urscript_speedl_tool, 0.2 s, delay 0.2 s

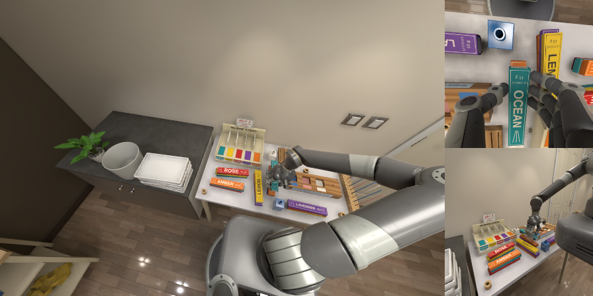R 321 843 377, -8 100 -2, -97 -8 22, 38, tips 0 -31 176, 30 30 177, 0 29 178, -30 30 178. Base. Camera 950, 0 79 61, 100 0 0

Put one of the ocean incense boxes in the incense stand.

speedl(in_tool([0.002, 0.002, -0.008, 0.00, 0.00, 0.00]), a=5)
rq_move(217)
set_thumb([0.000, 0.000, 0.000])
set_index([0.000, 0.000, 0.000])
set_middle([0.000, 0.000, 0.000])
set_ring([0.000, 0.000, 0.000])
set_base([0.000, 0.000, 0.00])
